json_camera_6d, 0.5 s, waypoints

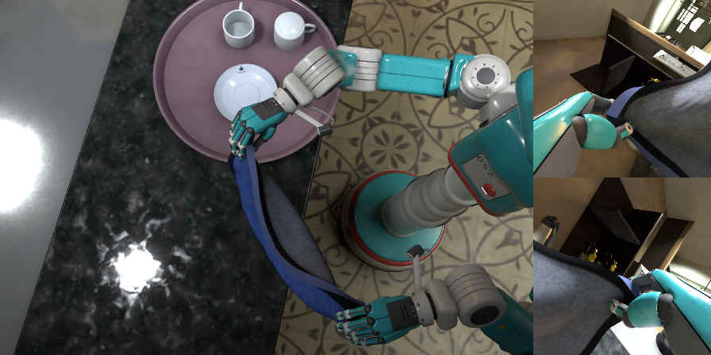R -32 -37 746, -40 74 54, -75 8 -66, 1, tips 10 28 80, 14 39 83, 3 39 83, -8 33 80, -18 35 72. L 104 185 648, -71 32 63, 67 -1 75, 1, tips 10 -29 80, 14 -40 83, 2 -40 83, -8 -33 80, -19 -35 72. Camera 1995, 0 -21 -98
{"right": {"position": [-0.032, -0.037, 0.746], "rotation": [0.532, 0.670, -0.518, -0.746, 0.080, -0.661], "gripper": 0.001, "thumb": [0.010, 0.028, 0.080], "index": [0.014, 0.039, 0.083], "middle": [0.003, 0.039, 0.083], "ring": [-0.008, 0.033, 0.080], "little": [-0.018, 0.035, 0.072]}, "left": {"position": [0.104, 0.185, 0.648], "rotation": [-0.243, -0.948, 0.204, 0.666, -0.010, 0.746], "gripper": 0.001, "thumb": [0.010, -0.029, 0.080], "index": [0.014, -0.040, 0.083], "middle": [0.002, -0.040, 0.083], "ring": [-0.008, -0.033, 0.080], "little": [-0.019, -0.035, 0.072]}}

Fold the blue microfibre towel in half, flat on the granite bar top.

{"right": {"position": [-0.091, -0.064, 0.711], "rotation": [0.472, 0.801, -0.369, -0.626, 0.009, -0.780], "gripper": 0.000, "thumb": [0.011, 0.037, 0.077], "index": [0.013, 0.031, 0.080], "middle": [0.003, 0.035, 0.081], "ring": [-0.008, 0.033, 0.080], "little": [-0.018, 0.035, 0.072]}, "left": {"position": [0.058, 0.171, 0.645], "rotation": [-0.214, -0.956, 0.200, 0.580, 0.040, 0.813], "gripper": 0.000, "thumb": [0.011, -0.038, 0.077], "index": [0.013, -0.031, 0.080], "middle": [0.003, -0.034, 0.081], "ring": [-0.008, -0.033, 0.080], "little": [-0.019, -0.036, 0.072]}}
